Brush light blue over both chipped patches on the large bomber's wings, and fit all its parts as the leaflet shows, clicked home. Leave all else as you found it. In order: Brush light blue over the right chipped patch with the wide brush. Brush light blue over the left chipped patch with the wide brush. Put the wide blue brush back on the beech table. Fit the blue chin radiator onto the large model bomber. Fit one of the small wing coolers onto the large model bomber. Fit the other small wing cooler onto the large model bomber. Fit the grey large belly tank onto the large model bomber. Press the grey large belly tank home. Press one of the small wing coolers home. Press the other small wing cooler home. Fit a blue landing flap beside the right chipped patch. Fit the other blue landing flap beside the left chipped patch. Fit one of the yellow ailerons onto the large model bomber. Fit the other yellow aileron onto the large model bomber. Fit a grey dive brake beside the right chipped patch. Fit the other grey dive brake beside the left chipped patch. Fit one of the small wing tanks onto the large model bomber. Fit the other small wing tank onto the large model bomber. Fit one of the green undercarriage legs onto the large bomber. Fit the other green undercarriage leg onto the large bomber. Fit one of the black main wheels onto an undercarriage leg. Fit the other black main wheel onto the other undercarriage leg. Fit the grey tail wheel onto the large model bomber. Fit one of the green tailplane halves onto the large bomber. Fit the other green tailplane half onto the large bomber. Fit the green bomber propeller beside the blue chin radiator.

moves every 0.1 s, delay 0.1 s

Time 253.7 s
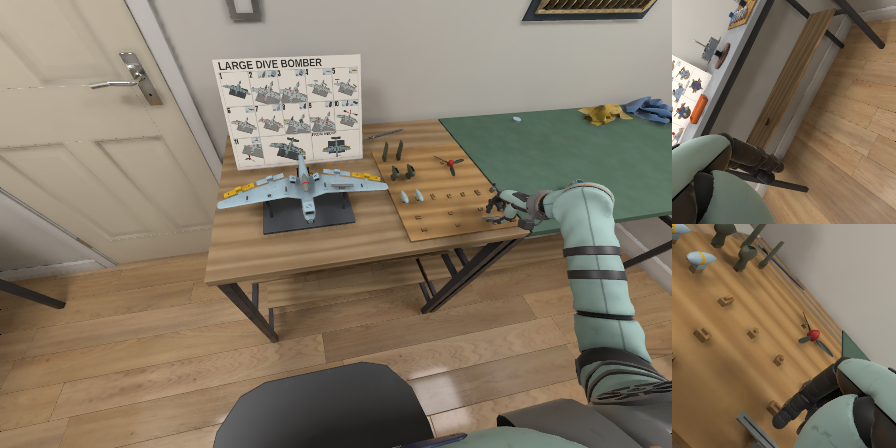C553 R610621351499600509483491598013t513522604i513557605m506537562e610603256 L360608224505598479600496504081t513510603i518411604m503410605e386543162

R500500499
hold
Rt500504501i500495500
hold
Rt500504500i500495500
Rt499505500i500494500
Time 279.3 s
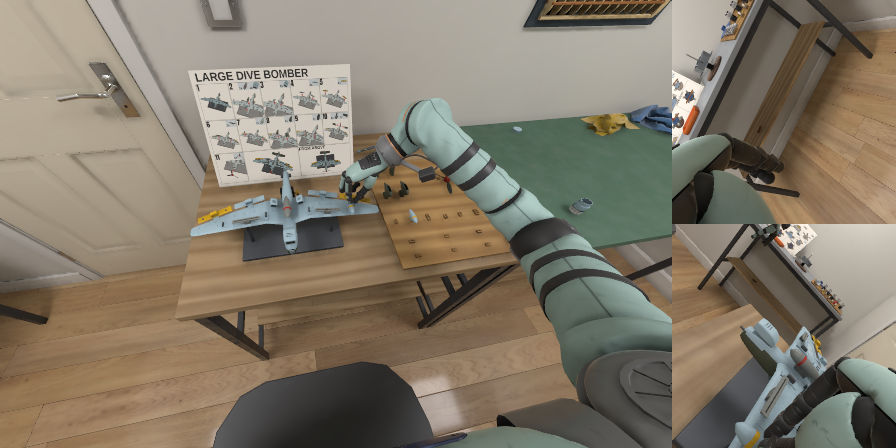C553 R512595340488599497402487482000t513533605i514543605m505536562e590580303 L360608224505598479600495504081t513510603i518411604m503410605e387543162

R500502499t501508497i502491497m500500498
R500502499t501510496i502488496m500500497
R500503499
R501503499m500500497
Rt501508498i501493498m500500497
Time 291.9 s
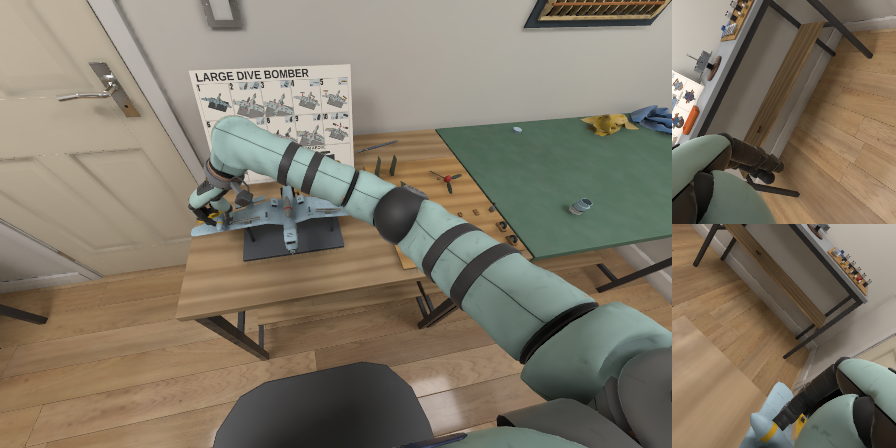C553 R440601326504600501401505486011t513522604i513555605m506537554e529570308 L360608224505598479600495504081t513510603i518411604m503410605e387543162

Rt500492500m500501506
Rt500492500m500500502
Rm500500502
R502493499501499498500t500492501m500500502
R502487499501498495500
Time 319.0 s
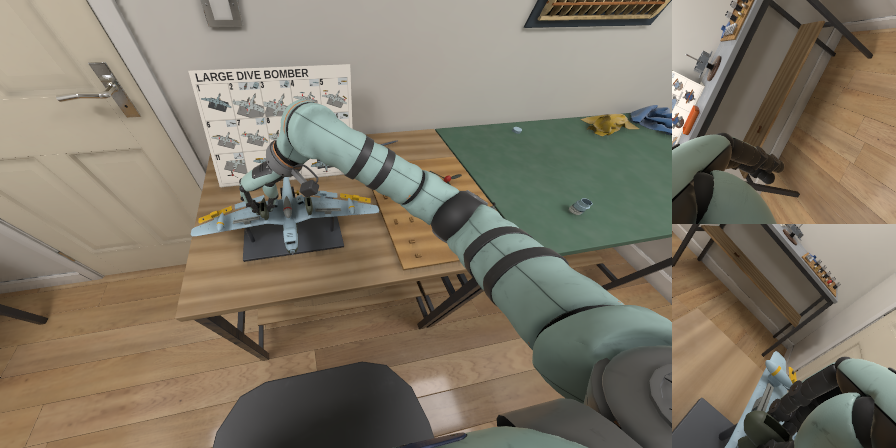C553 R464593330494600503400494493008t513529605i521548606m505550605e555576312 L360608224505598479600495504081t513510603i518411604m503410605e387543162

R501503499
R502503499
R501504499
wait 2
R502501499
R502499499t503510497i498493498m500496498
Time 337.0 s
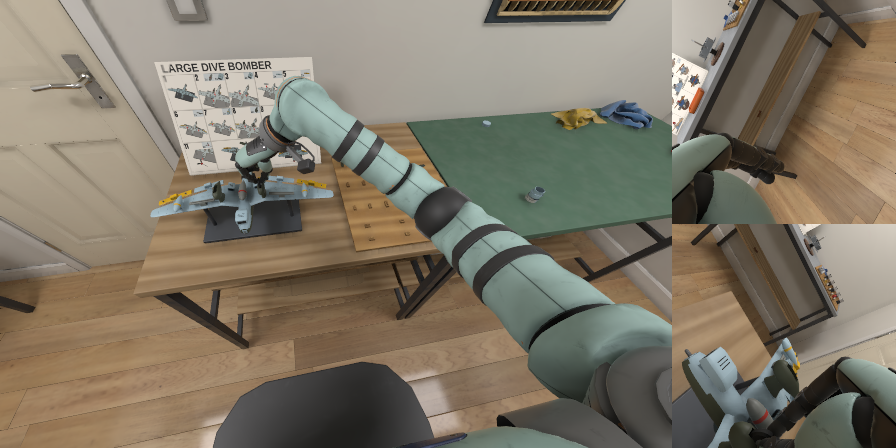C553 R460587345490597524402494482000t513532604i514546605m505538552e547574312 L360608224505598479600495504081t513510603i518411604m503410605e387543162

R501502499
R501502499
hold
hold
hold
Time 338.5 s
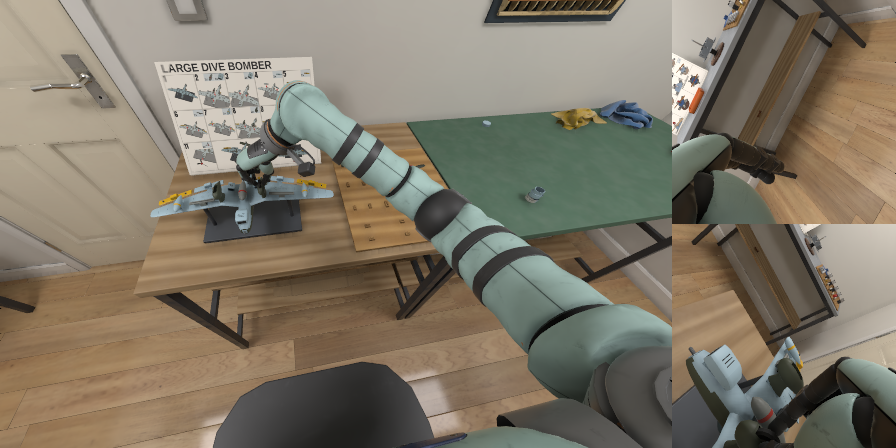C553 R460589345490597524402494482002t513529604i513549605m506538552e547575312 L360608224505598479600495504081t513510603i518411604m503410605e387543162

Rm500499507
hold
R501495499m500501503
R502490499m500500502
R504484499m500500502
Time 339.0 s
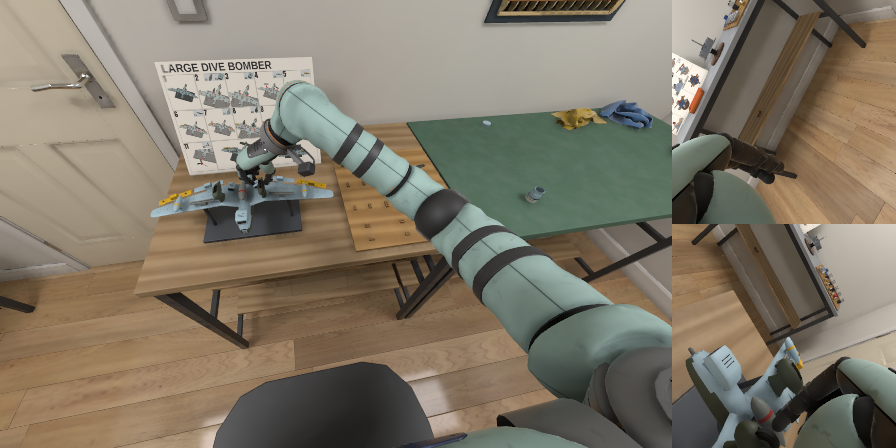C553 R460588345490597524402494482008t513525604i513555605m506537560e547574312 L360608224505598479600495504081t513510603i518411604m503410605e387543162

R509481499
R524488499m500500502
R540498499
R549504500
R553507500e541515492
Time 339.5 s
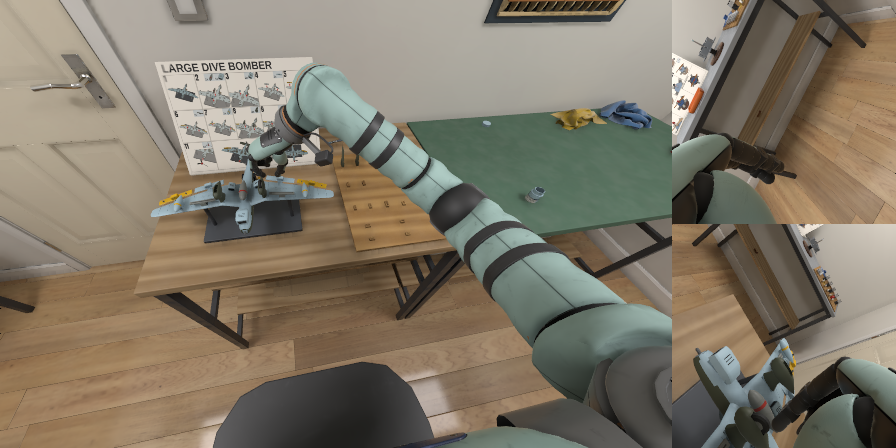C553 R470583345490596524402494482008t513525604i513555605m506536562e556573314 L360608224505598479600495504081t513510603i518411604m503410605e387543162

R553508499
R552508498
R552508498499500500500
R553508499
R554508499
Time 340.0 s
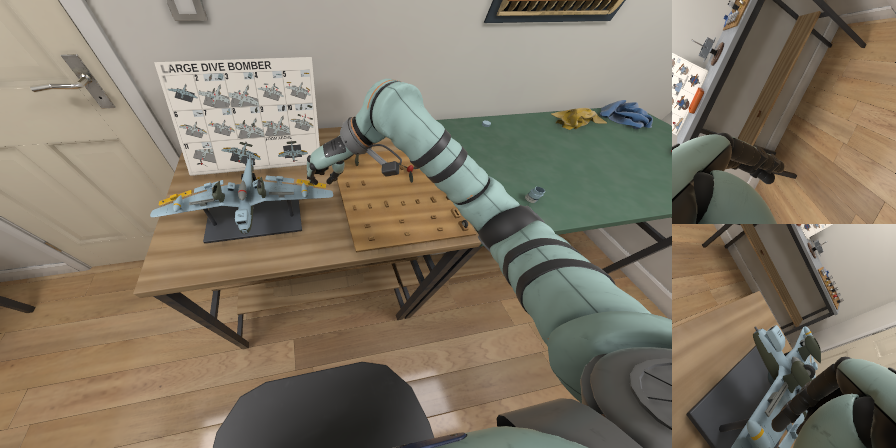C553 R498587345489596524402493483008t513525604i513555605m506537562e579579308 L360608224505598479600495504081t513510603i518411604m503410605e387543162

R553508499500500500500e536507478
R553508499e533506477
R553508499e533503476
R553508499e531500476
R553508499499500500500e528499475
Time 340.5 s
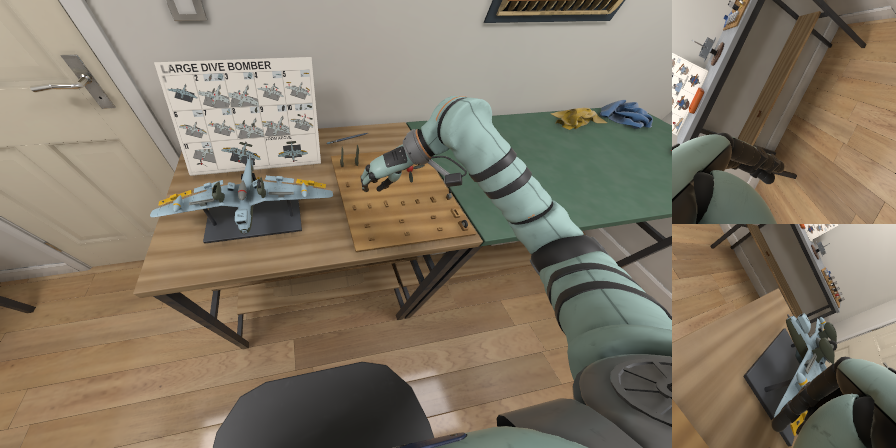C553 R526592345489596525402493483008t513525604i513555605m506537562e600582295 L360608224505598479600495504081t513510603i518411604m503410605e387543162

R553508499e526499475
R553509499
R552509500500500500500
R553508500
R553508499
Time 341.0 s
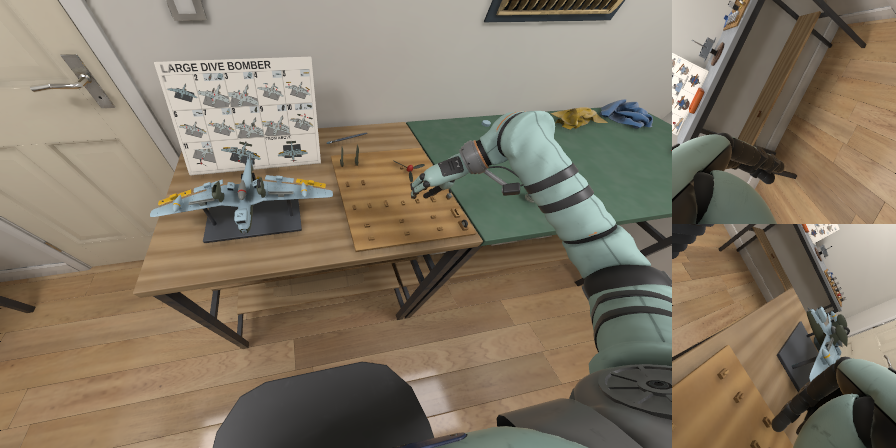C553 R554596345488596524402492483008t513525604i513555605m506537562e613581282 L360608224505598479600495504081t513510603i518411604m503410605e386543162

R553508499
R552508499e510497486
R550510499
R541518499
R529524499
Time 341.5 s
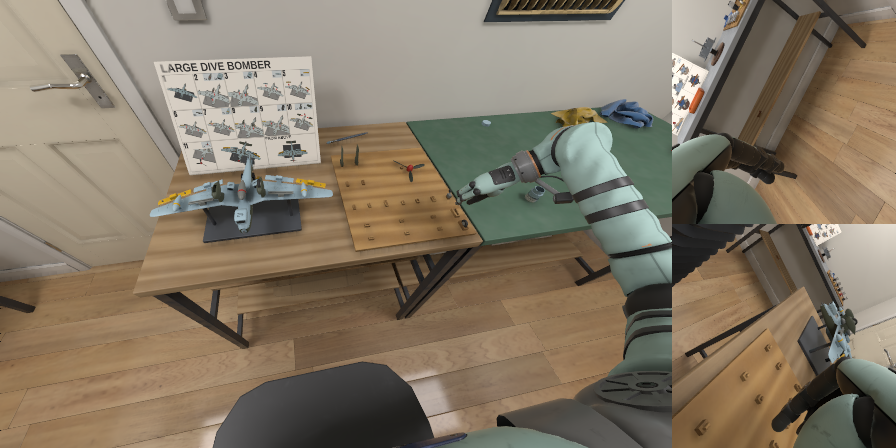C553 R582601345487596524402491482008t513525604i513555605m506537562e620579273 L360608224505598479600495504081t513510603i518411604m503410605e386543162

R516523499
R507519498
R502510498500500500500
R500502499
hold
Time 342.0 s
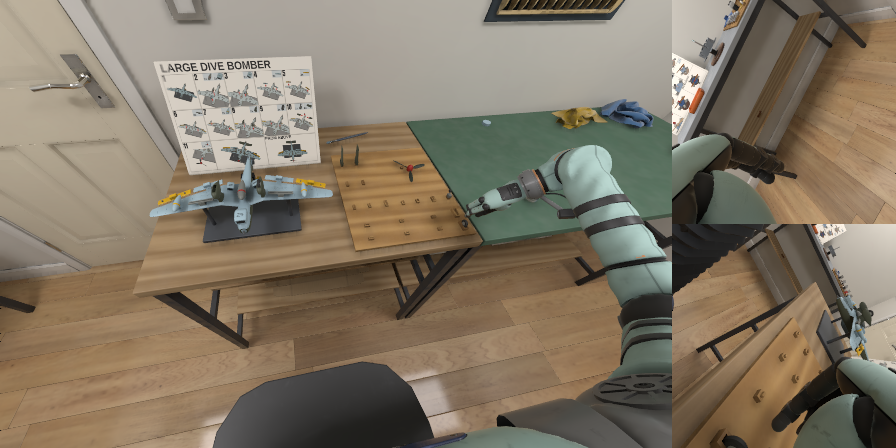C553 R591612345487596524402491482008t513525604i513555605m506537562e619583270 L360607224505598479600496504081t513510603i518411604m503410605e386543162

hold
hold
hold
R499498499
hold
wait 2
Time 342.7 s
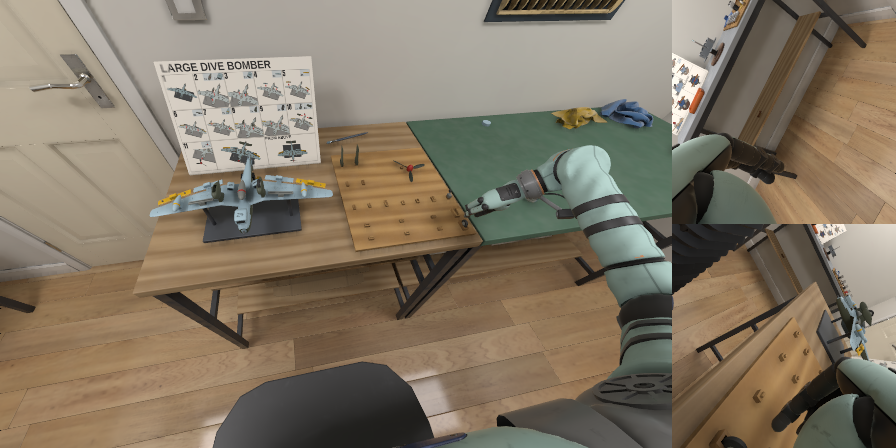C553 R590612345487596524402491483008t513525604i513555605m506537562e619583270 L360607224505598479600496504081t513510603i518411604m503410605e386543162

R499505500
R499511501500501500500
R500511500
R500509499501500499500
R500508499
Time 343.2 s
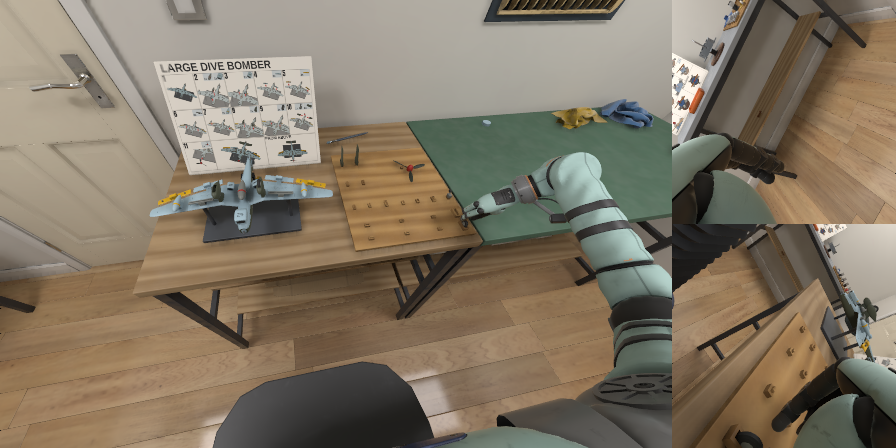C553 R590617345488596524402491483008t513525604i513555605m506537562e618585270 L360608224505598479600496504081t513510603i518411604m503410605e386543162

R500507499
hold
R500500499
Rt500502500i500498500
Rt500504500i501495500
hold
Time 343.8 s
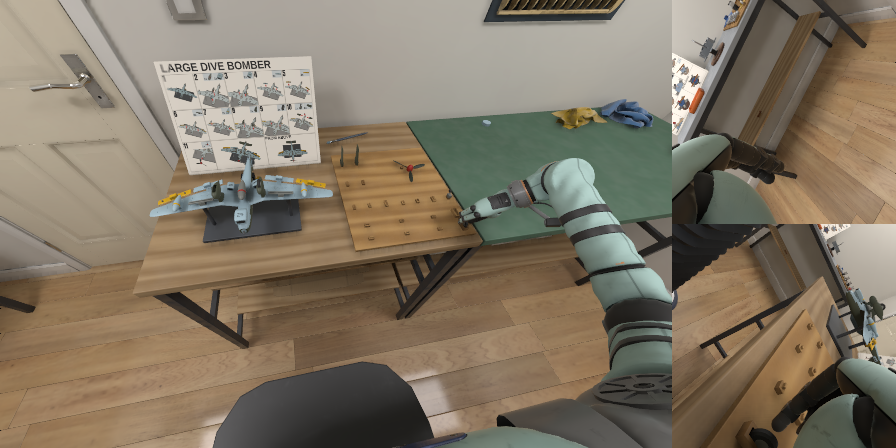C553 R590620345488596525402492483008t513525604i513554605m506537562e617587270 L360608224505598479600496504081t513510603i518411604m503410605e386543162

Rt500504500i501495500
Rt500503500i500495500
Rt500503500
Rt500503500i500495500
Rt500504501i501495500
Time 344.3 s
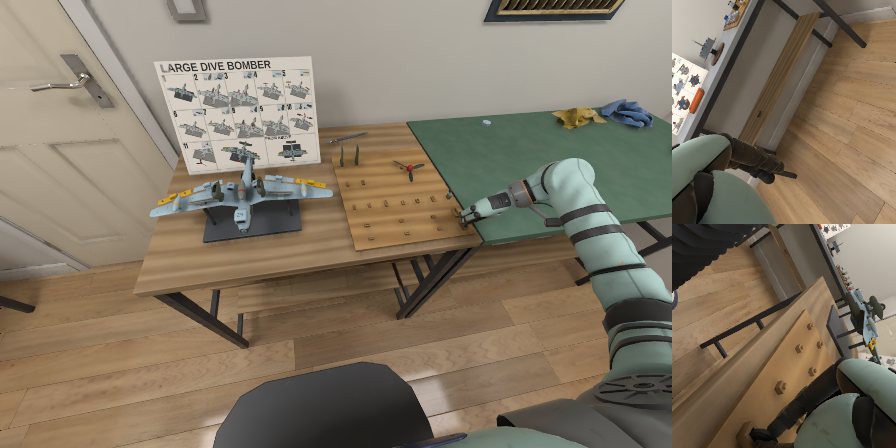C553 R590620345488596525402492483000t513530604i513547606m506537562e617587270 L360608224505598479600496504081t513510603i518411604m503410605e386543162

Rt500501500i501497499
Rt500505498i501494497m500500498
Rt501509496i502490495m500500497
Rt501512495
Rt501515496i501490496m500500497
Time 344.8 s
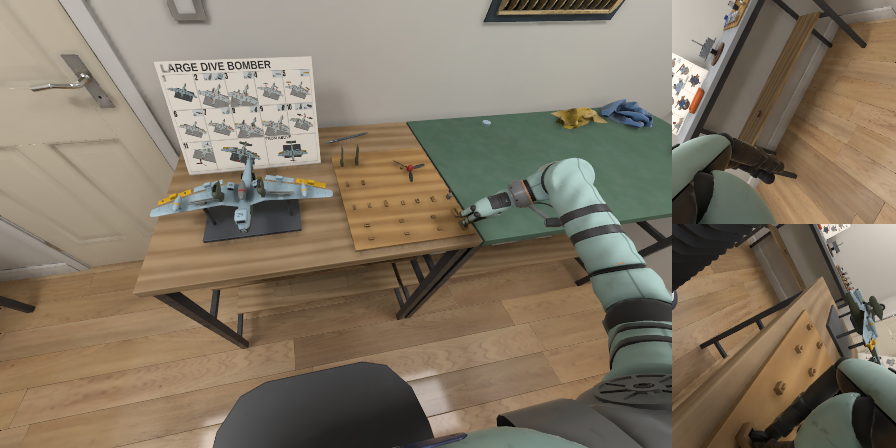C553 R590620345488596525402492483000t513530605i514544606m506537561e617587270 L360608224505598479600495504081t513510603i518411604m503410605e386543162

R501496499t501513496i502488496m500500497
R500494499
R500491499i503486495m500500497
R500489499
R500487499
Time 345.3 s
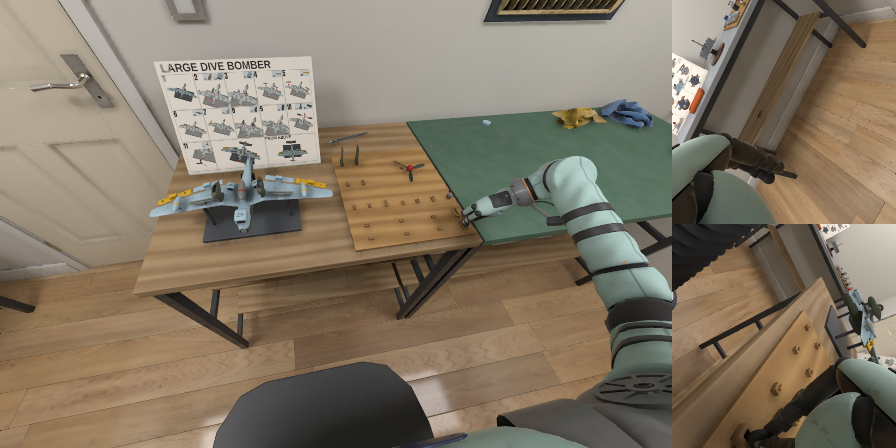C553 R590618345488596525402492483000t512533604i516545606m506537557e618586270 L360608224505598479600496504081t513510603i518411604m503410605e386543162

R500486499t503511496m500500498
R500490499
hold
Rt505511496m500501498
hold
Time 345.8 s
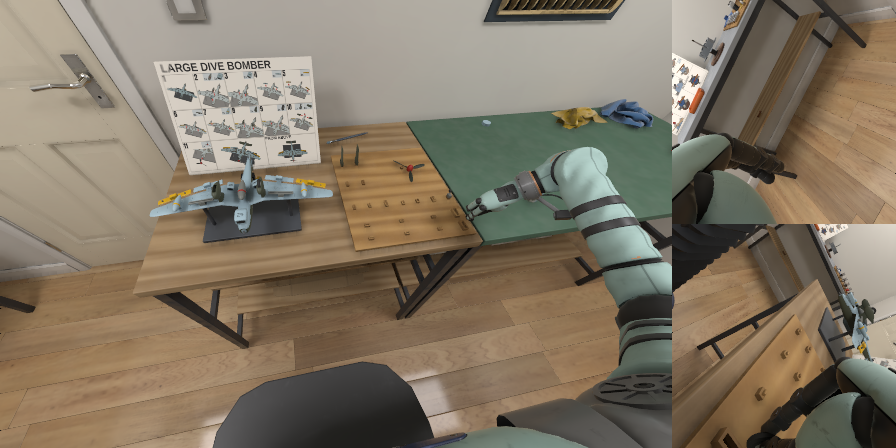C553 R590614345488596525402492483000t511533604i518545606m506537554e619583270 L360608224505598479600496504081t513510603i518411604m503410605e386543162

R500498499500501501500
R501497500499503502500
R501496500498505503500t506511496i499486494
R500495499497509504500
R500494499497512505500
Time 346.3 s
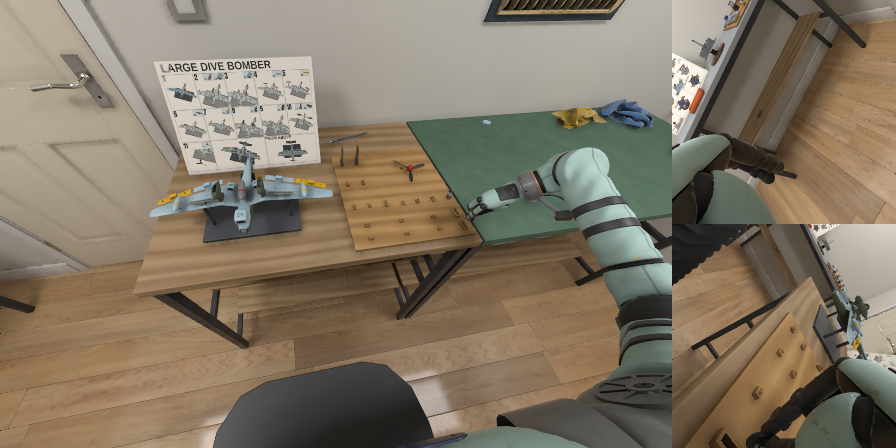C553 R590613346487596524401489487000t512533604i518545606m506538553e619584270 L360607224505598479600496504081t513510603i518411604m503410605e386543162

R501495500497513507500
R501495500497513508500
R501497499497514508500e498509490
R501498499497514508500
R501502499498511506500
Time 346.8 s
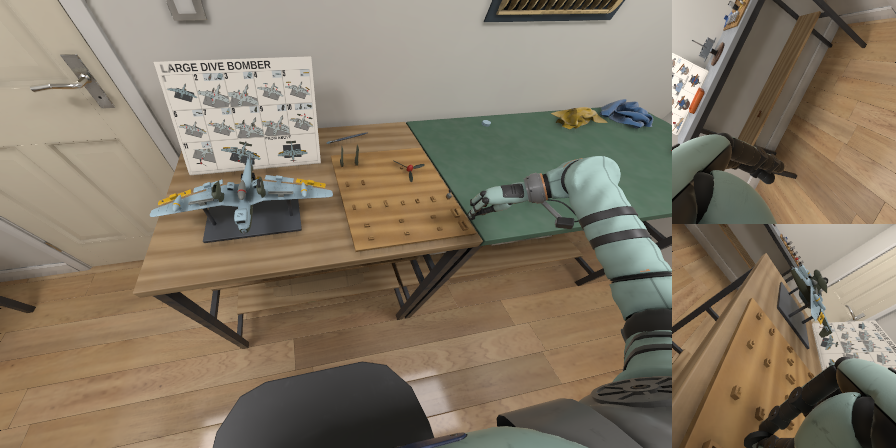C553 R590611346480596521404477513000t514532604i519544606m506538553e620586265 L360608224505598479600496504081t513510603i518411604m503410605e386543162

R501506499499507504500
R500511500500504502500
R500513500
R500508499
R500502499
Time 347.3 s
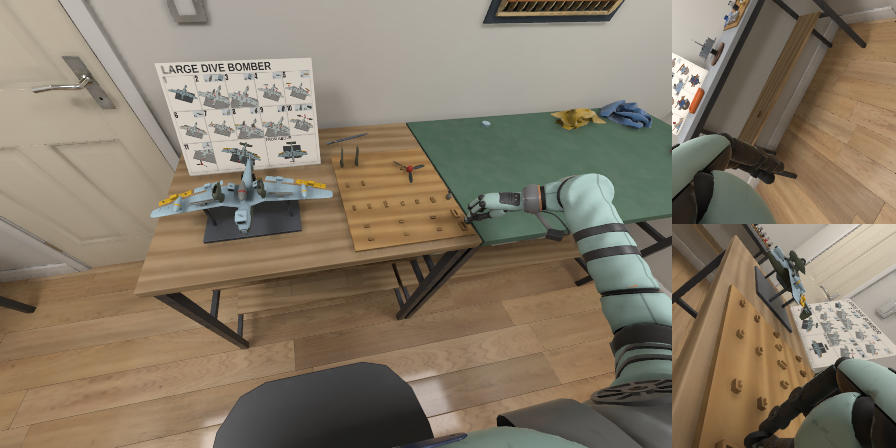C553 R590617346476595522408471525000t514532604i519544606m506538553e618591262 L360608225505598479600496504081t513510603i518411604m503410605e386543162

hold
hold
R500500499500499499500
R500502499500499498500
R500502499500499498500
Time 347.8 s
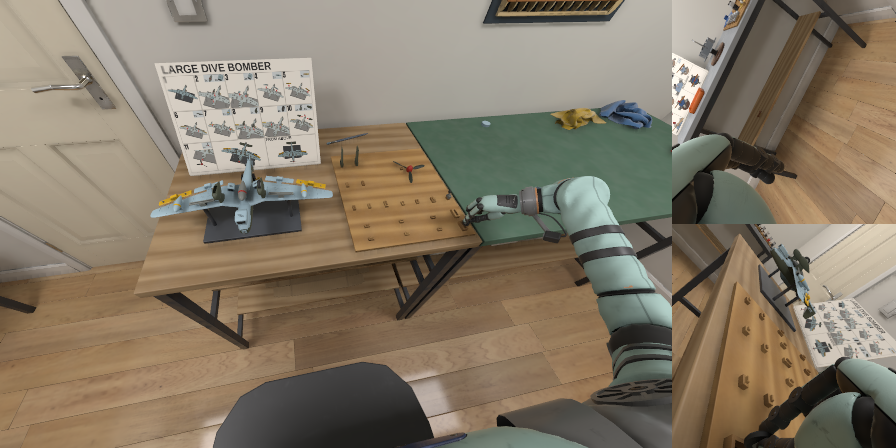C553 R590618346477595522407472524000t514532604i519544606m506538553e618592262 L360608225505598479600496504081t513510603i518411604m503410605e386543162

R500502499
R500502499
R500502499t504509497i497488495
Rt501503499i498496499
Rt500499500i501500500
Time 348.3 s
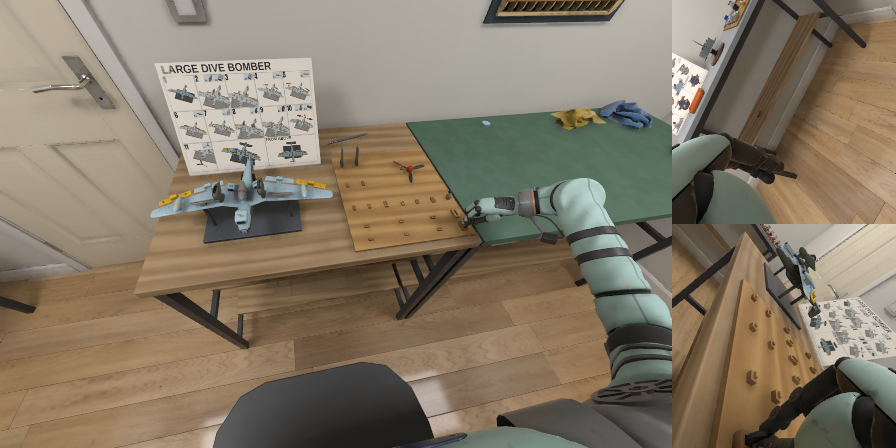C553 R590620346478595522407473524000t513532604i518544606m506538553e617592262 L360608225505598479600496504081t513510603i518411604m503410605e386543162

Rt500499500i502501500
Rt500498500i501501500
Ri501504500
Rt500495500i500510500m500499503
Rt500493499i497516499m500500505
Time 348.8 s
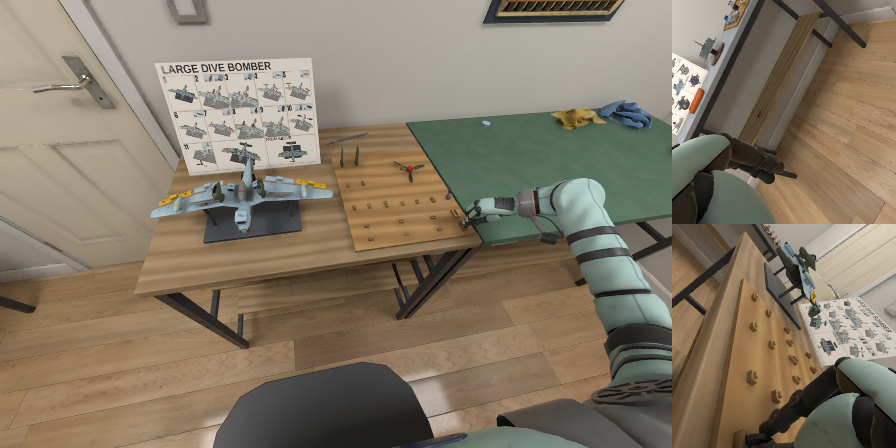C553 R590620346478595522407473524000t513528605i519544606m506538553e617592262 L360608225505598479600496504081t513510603i518411604m503410605e386543162

Ri495513498m500500506
Rt500498500i496505499m500500505
R500497499i497499500m500500504
R501492497i498497500m500499504
R503486496t500501500i498498500
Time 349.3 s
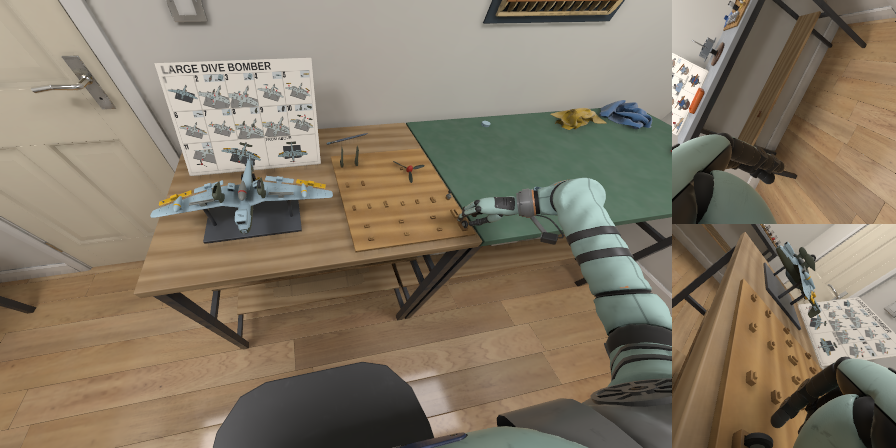C553 R590619346478595522407473524011t513523605i514556605m506537560e617592262 L360608224505598479600496504081t513510603i518411604m503410605e386543162

R504485496
R503486496
R501491497
hold
hold
